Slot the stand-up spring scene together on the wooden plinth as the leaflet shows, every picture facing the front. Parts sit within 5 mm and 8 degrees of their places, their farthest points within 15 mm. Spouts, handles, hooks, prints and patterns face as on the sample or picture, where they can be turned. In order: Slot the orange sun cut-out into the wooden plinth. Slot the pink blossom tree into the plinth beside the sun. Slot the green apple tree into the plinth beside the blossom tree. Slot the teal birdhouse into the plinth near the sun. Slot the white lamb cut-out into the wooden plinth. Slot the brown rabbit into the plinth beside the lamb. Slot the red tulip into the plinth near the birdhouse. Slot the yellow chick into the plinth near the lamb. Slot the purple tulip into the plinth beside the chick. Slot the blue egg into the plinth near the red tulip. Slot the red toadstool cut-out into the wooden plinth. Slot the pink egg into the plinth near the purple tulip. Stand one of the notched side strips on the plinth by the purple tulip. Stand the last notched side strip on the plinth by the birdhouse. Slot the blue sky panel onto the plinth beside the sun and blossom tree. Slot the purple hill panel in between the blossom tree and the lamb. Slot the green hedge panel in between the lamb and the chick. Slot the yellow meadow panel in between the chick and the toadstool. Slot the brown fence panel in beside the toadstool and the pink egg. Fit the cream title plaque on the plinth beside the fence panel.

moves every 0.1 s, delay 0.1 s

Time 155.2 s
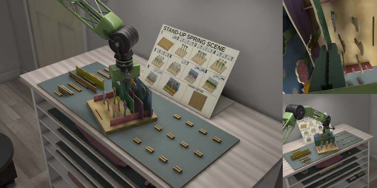C532 R485677524500600500410500456002e391559563

R500507500
R500508500
R500509500
R500510500
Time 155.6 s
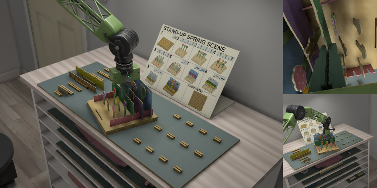C532 R485680524500600500410500456002e392560563

R500510500
R500510500
R500508500
R500506500
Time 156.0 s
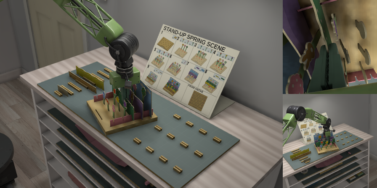C532 R485685524500600500410500456002e393563562

R500505500
hold
hold
hold
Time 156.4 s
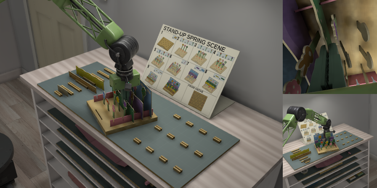C532 R485686524500600500410500456002e393563562

hold
R500501500500500500510
R500501500500500500504
R500495500
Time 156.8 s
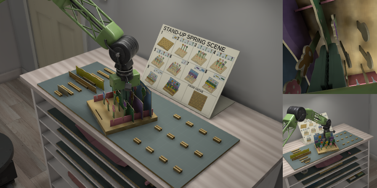C532 R485686524500600500410500456012e393564562

R500485500
R500472500
R500462500
R499460502
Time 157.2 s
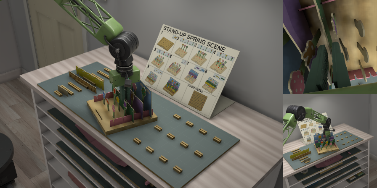C532 R485678524500600500410500456010e390558563

R497468506
R490480515500499500500
R480489527500498500500
R472495537500497500514
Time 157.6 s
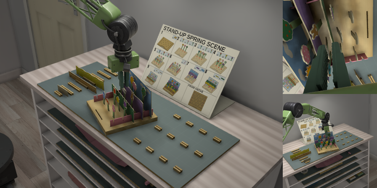C532 R482666528501600500411500455010e385548568

R470500542500495501500
R470504544500494501500
R469505544500494500500
R468505544501494500500
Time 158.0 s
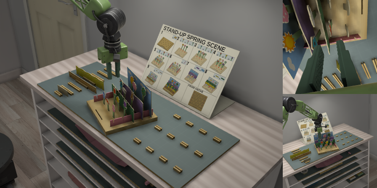C532 R469667547500600499414500449024e379535579

R469506543501494501500
R469508543500494501500
R469508544500494500500
R469509544500494500500
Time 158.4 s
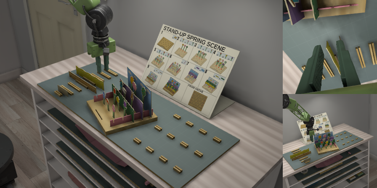C532 R456670566501600499419500441024e374526590

R469510542501494501500
R470513542501494501500
R470514542500494500500
R472518541500495500500
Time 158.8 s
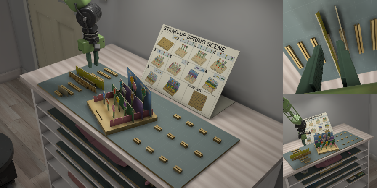C532 R443675585501600500425500434024e371521600

R474522537
R480524527501499501500
R489521515
R496515506
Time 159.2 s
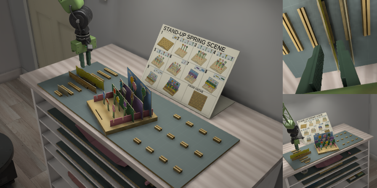C532 R433684599500600500428500431024e373523606

R498507502500500500500
hold
hold
hold
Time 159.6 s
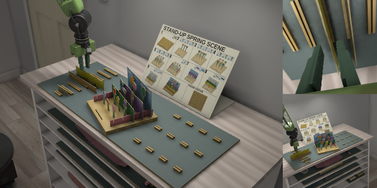C532 R433687600500600500428500431024e374524607

hold
R500505500
R500511500
R501517500
R501518500
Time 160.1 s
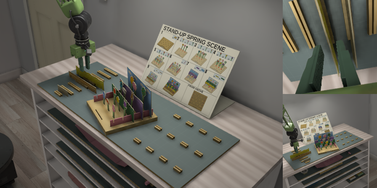C532 R433689600500600500428500431024e376525606

R500515500
R500509500
hold
R500501500
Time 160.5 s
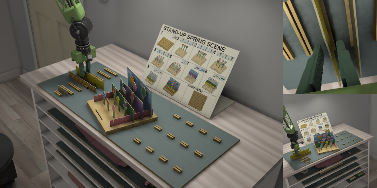C532 R433695600500600500428500431024e380529606

R500500500500500500476
hold
hold
hold
